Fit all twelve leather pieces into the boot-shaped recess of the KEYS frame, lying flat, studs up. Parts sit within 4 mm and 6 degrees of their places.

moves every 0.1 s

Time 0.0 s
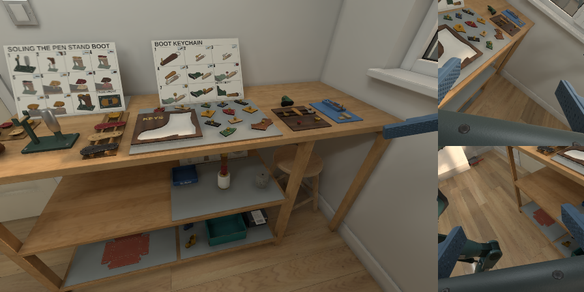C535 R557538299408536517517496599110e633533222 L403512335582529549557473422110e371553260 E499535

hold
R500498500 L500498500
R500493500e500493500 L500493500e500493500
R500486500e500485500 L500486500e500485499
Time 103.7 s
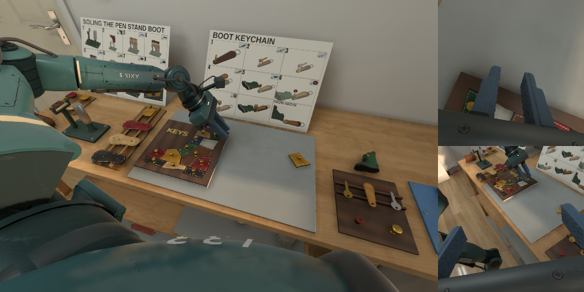C547 R586533259433536564568496573110e607529152 L508606361562578494491500400025e410540330 E532547

L547501486500487499500
L547500486500487499500
L547500486500486499500
L547500486500486498500
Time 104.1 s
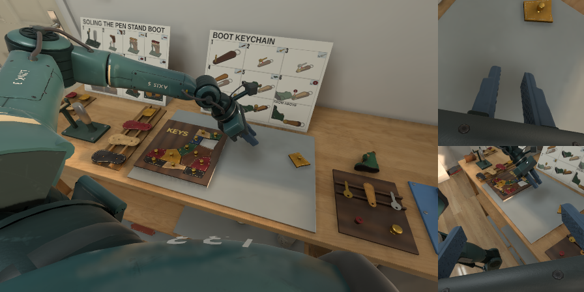C547 R586533259433536564568496573110e607529152 L529607355563578506510500401025e425538338 E532547

L547501487500487498500
L546502487500487499500
L543504489500487499500e544512507
Re500499500 L536507492500489499500e539513504
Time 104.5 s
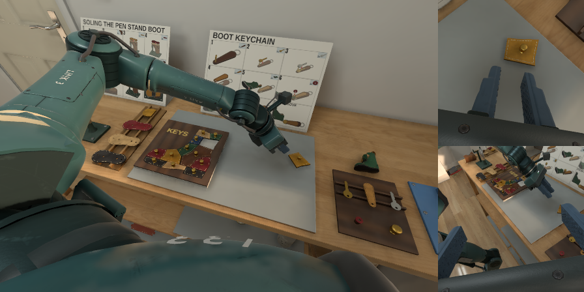C547 R586534259433536564568496573110e607529152 L549609349562577518529500404025e444542343 E532547

L527509495501492499500e529511502
Re501505501 L517511498500495499500
L509507501500497500500
L502504500
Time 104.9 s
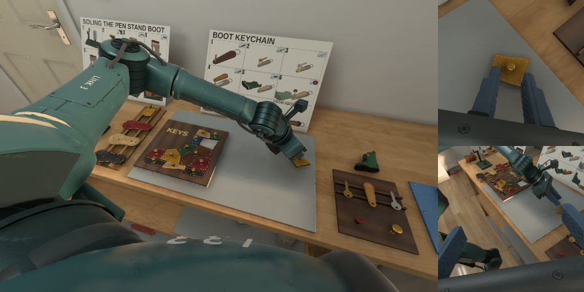C547 R586533259433536564568496573110e607529152 L558612347560576523537499407025e454545343 E532547

hold
hold
hold
hold
L507508502
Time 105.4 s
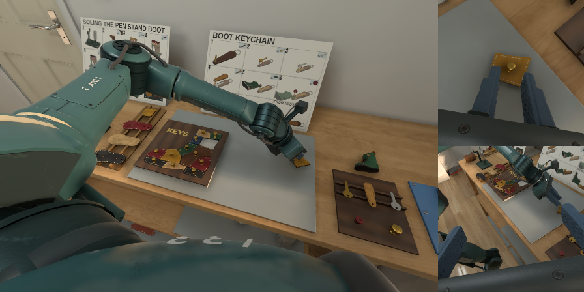C547 R586533259433536564568496573110e607529152 L558612348560576524537500407025e454545343 E532547

L513516504
L514519504
L511515504500500499500
L507510503
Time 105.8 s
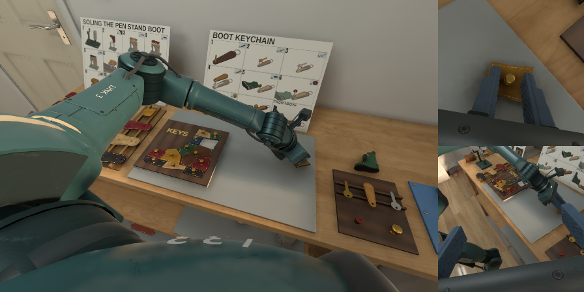C547 R586533259433536564568496573110e607529152 L563620349561576523537499407025e460550343 E532547

L504505502
hold
hold
L500500500500500500475
hold
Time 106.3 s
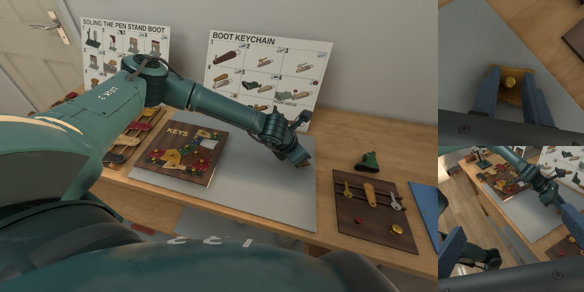C547 R586533259433536564568496573110e607529152 L564620350561576523537499407023e461551342 E532547

hold
hold
hold
hold
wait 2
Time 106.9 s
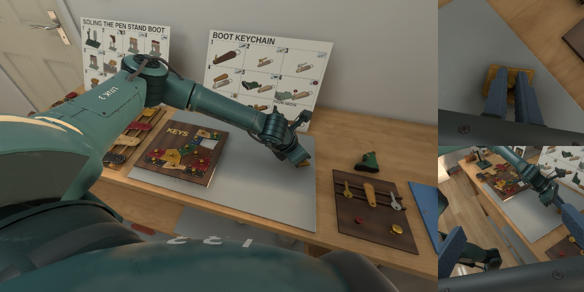C547 R586533259433536564568496573110e607529152 L564620350561576523537499407010e461551342 E532547

L500491500
L499481500
L492473502500497500500
L482471504500493500500
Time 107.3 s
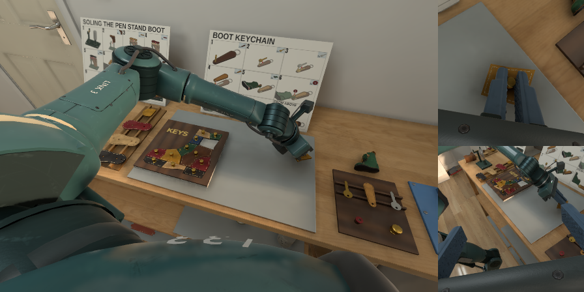C547 R586533259433536564568496573110e607529152 L562611350560576525540499408010e458547343 E532547

L466478508500488500500e471486502
L454488512500484500500
L448496513499482500500
L447500513499482500500
